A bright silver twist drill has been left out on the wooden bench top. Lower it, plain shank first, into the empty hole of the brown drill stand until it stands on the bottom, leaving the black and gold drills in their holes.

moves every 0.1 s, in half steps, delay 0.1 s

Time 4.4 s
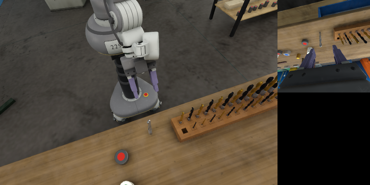C555 R493602313515588455595500531058e466487389

R500556436494500498500
R503542460
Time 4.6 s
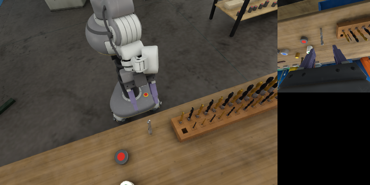C555 R493607306515587454595500530058e466492384

hold
hold
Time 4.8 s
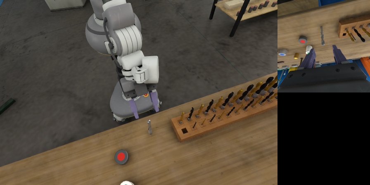C555 R493610303515587453595500531058e467494382

hold
hold
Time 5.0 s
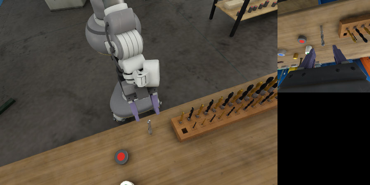C555 R493611303515586452595500531058e467495382

R500502500500500500491
R500518498
R500538494500500500479
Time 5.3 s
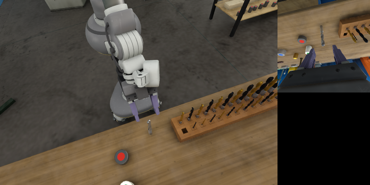C555 R493611303515586452595500530058e467495381

R503558482
R506570472500500500477
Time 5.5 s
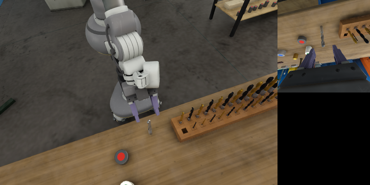C555 R493614302515586452595500531044e468498379

R510566469
R508554473
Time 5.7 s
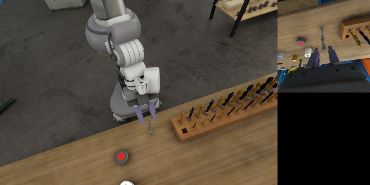C555 R494620300515587452595500530032e469503376

R507534482
hold
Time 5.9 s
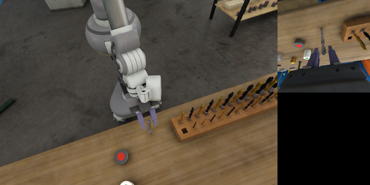C555 R494624298515587452595500531032e470506374

R502506496
R500502500498500500468
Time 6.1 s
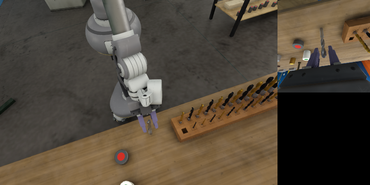C555 R495625297515587452595500531032e470507374

hold
hold
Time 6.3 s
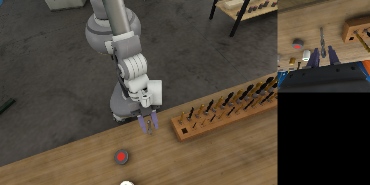C555 R495625297515587452595500531032e470507374

hold
hold
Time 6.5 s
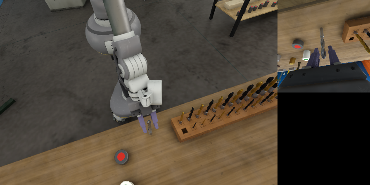C555 R495625297515586452595500531014e471507374

hold
hold
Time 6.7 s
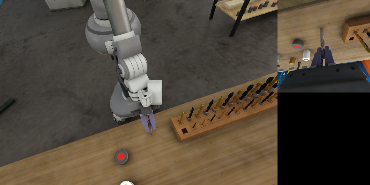C555 R495625297515586452595500531013e471507374

hold
R502480500
R506458500
R518428499
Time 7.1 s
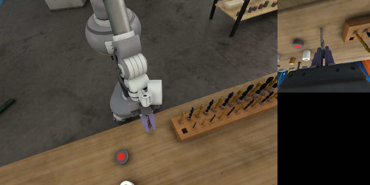C555 R495625297515586452595500530013e471507374

R534410496
R567418490500490500500
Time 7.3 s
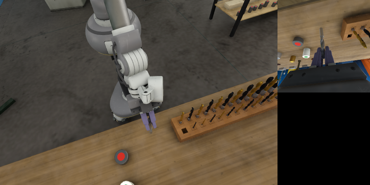C555 R496619297515586452595500530013e470504375

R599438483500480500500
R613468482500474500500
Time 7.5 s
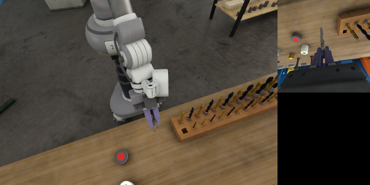C555 R502612296516586452594501534013e471500378

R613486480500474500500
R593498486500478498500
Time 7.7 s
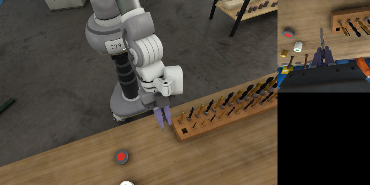C555 R509610295519586453592501539013e471501378

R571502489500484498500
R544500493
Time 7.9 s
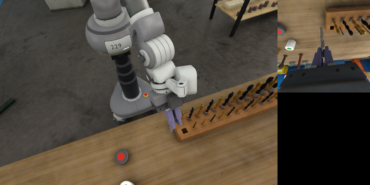C555 R517610294522587455590501544012e473504377

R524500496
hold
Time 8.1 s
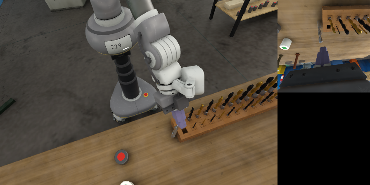C555 R520611293523586455589500546000e474506376

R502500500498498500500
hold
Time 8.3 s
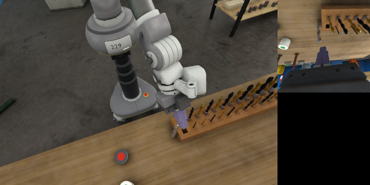C555 R521611293523586455589500546000e474506375

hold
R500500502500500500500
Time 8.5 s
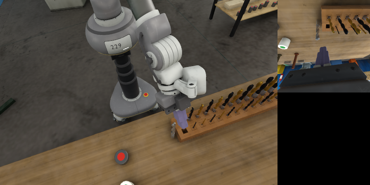C555 R521611293523586455588501547000e474506375

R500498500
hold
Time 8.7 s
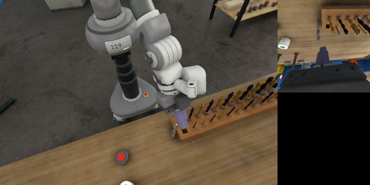C555 R521611293523586455588501547000e474506376

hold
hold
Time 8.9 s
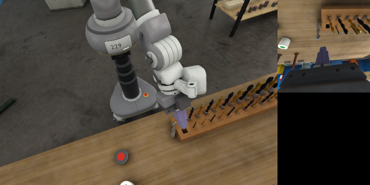C555 R521611293523586455588500547000e474506376

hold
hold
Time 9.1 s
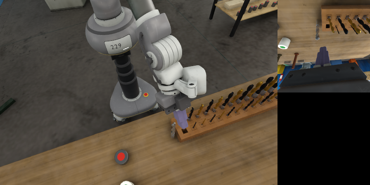C555 R521611293523586455588500547000e474506375

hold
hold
